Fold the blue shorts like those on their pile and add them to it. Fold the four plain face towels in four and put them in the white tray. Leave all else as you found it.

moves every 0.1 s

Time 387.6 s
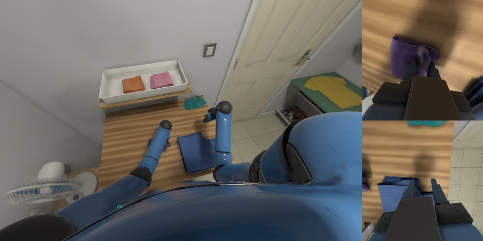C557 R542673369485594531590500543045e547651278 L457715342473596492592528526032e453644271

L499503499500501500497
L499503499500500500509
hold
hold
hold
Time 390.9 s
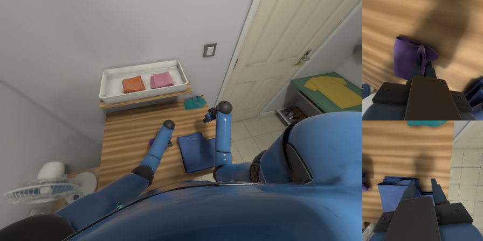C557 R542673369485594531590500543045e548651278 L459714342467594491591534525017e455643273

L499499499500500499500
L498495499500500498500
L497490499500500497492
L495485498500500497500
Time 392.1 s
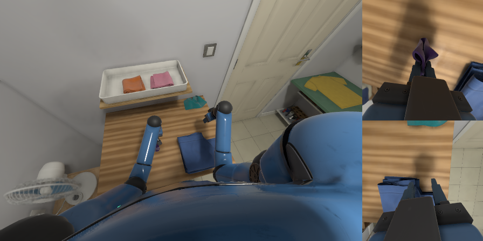C557 R542673369485594531590500543045e547651278 L449693341482598503595516526015e447648261

L494478500506500496500
L495477502507500496500
L496477503507501496500
L497477503507501496500
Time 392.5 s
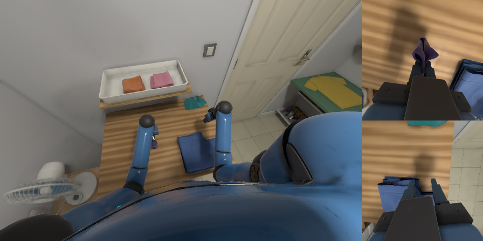C557 R542673369485594531590500543045e547651278 L447683341488598513596508526015e445649258

L497478503506500496500
L498481503505500496500
L499486503504500497500
L500490502503500498500
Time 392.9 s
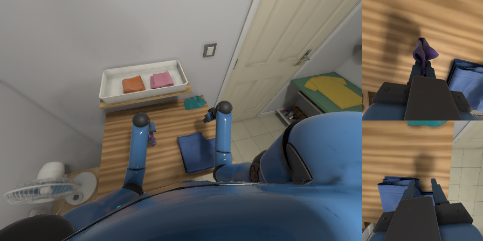C557 R542673369485594531590500543045e548651278 L446675342494598521596500526014e445649257

hold
L500499500501500500500
hold
hold
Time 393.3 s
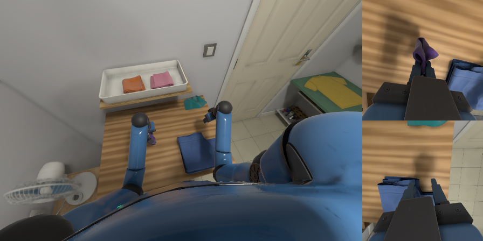C557 R542673369485594531590500543045e547651278 L446674343494597523596500526014e444650257

R500498500 L500497500
R500493500e500493500 L500492500e500493500
R500486500e500485499 L500486500e500485500
R500479499e500480500 L501480499e500480500
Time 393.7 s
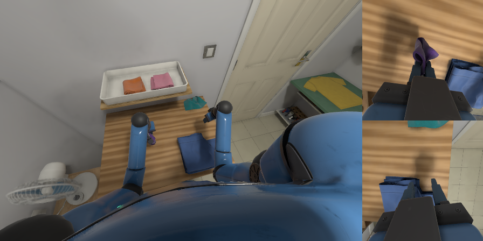C557 R542673369485594531590500543045e548651278 L446673343494597523596500526014e445649257

R500475499e500479501 L501475499e500479502
R500475500e500479502 L500474500e500479502
R500479500e500480501 L500478500e500480501
R500480500e500480500 L500481500e500480500
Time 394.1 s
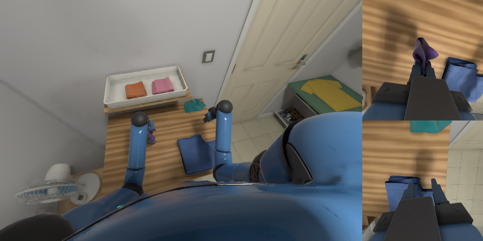C557 R542672369485594531590500543045e547651278 L446672343494597523596500526014e445649258

R500479500e500480500 L500480500e500480500
R500480500e500480500 L500480500e500480500
R500481500e500480499 L500480499e500480500
R500480499e500480499 L500480499e500480500
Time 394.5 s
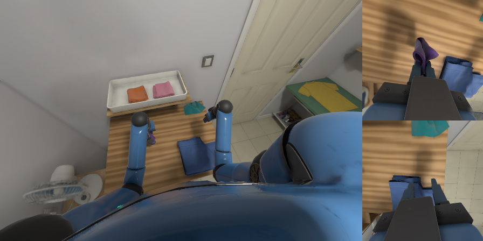C557 R542672369485594531590500543045e548651278 L446672343494597523596500526014e445649257

R500480499e500480499 L500481500e500480500
R500483500e500480498 L500483500e500480499
R500489500e500483497 L500488500e500483498
hold
